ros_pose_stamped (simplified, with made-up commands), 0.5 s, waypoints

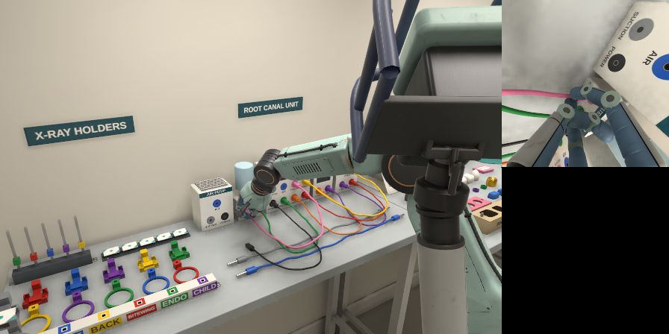R 634 161 47, 60 -2 -80, 80 0 60, 31, tips 0 28 100, 7 -19 137, -9 -19 137. Base. Camera -197 584 553, 83 -44 -36, -47 -88 -2
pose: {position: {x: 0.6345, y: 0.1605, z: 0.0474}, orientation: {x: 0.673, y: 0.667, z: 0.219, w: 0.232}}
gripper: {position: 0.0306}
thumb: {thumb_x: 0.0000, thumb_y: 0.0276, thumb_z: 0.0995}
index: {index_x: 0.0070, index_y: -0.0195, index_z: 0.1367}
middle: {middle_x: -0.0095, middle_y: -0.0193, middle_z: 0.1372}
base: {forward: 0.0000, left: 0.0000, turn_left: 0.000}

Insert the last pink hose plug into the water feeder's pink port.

pose: {position: {x: 0.6499, y: 0.1603, z: 0.0425}, orientation: {x: 0.671, y: 0.666, z: 0.231, w: 0.230}}
gripper: {position: 0.0139}
thumb: {thumb_x: 0.0000, thumb_y: 0.0276, thumb_z: 0.1005}
index: {index_x: 0.0012, index_y: -0.0085, index_z: 0.1400}
middle: {middle_x: -0.0042, middle_y: -0.0071, middle_z: 0.1413}
base: {forward: 0.0005, left: 0.0000, turn_left: -0.001}
